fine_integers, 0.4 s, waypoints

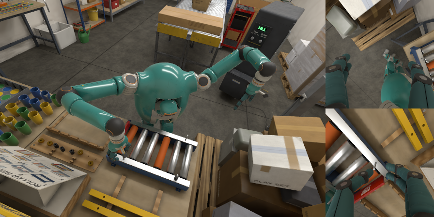R 408 -302 186, 0 0 -100, 42 -91 0, 28, tips 0 -23 146, 12 22 147, -12 22 146. L 253 418 337, 0 0 -100, 45 -89 0, 126, tips 0 75 145, 12 -74 147, -12 -74 147. Base. Camera 773 -252 930, -64 22 -73, 20 97 12
40766,-30183,18647,30696,6674,70,2770,0,-2288,14553,1152,2199,14677,-1152,2185,14645,25324,41791,33703,30536,7225,-6,12610,0,7514,14545,1151,-7408,14653,-1151,-7407,14654,0,0,0

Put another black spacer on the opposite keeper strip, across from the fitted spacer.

34729,-43323,18617,30625,6998,-24,2764,0,-2298,14550,1151,2242,14675,-1152,2249,14643,25317,41796,33713,30551,7229,1,12610,0,7514,14544,1152,-7408,14653,-1151,-7407,14654,-6,0,1
